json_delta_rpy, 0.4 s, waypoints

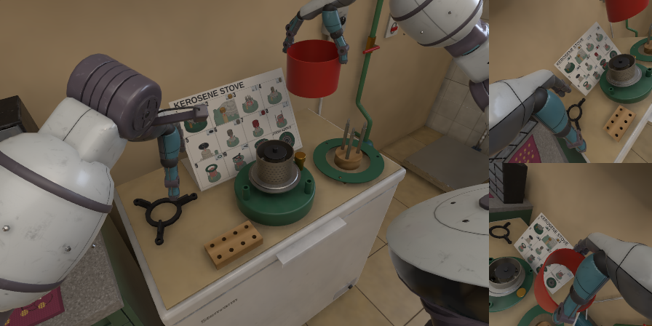R 749 -211 410, 1 -1 -100, 92 40 0, 119, tips 22 -24 147, 30 137 150, 6 135 152. L 613 239 325, 0 0 -100, -94 34 0, 118, tips 21 12 152, 34 -127 155, 9 -127 155. Camera 143 308 720, 68 -33 -66, -48 -88 -5

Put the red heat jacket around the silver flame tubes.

{"right": {"position": {"x": -42.6, "y": 99.4, "z": -3.3}, "rotation": {"roll": 0.3, "pitch": 0.5, "yaw": -0.5}, "thumb": {"thumb_x": -1.4, "thumb_y": 18.1, "thumb_z": 4.5}, "index": {"index_x": -1.1, "index_y": -19.5, "index_z": 5.7}, "middle": {"middle_x": 0.5, "middle_y": -9.6, "middle_z": 1.7}}, "left": {"position": {"x": 0.2, "y": 0.2, "z": -0.2}, "grip": 0.99, "thumb": {"thumb_x": 0.1, "thumb_y": -0.3, "thumb_z": -0.6}, "index": {"index_x": 0.1, "index_y": -0.4, "index_z": 0.0}, "middle": {"middle_x": -0.1, "middle_y": 0.3, "middle_z": -0.3}}}
